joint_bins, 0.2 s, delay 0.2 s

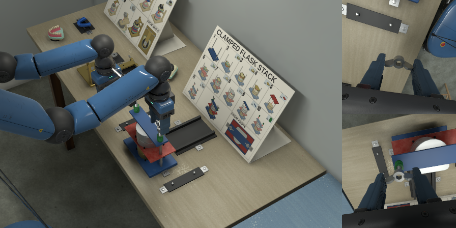R joints -11 35 69 0 -104 2, 624 -106 1039, -1 0 -100, -16 99 0, 49. L joints -6 17 82 0 -98 111, 538 166 951, 0 0 -100, -96 -26 0, 49. Torso joints 836. Base. Camera 259 -1112 2174, 26 65 -71, 92 -38 -1

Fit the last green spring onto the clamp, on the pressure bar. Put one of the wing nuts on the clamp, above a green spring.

128 128 126 128 131 128 106 128 128 127 128 128 128 106 128 128 128 128
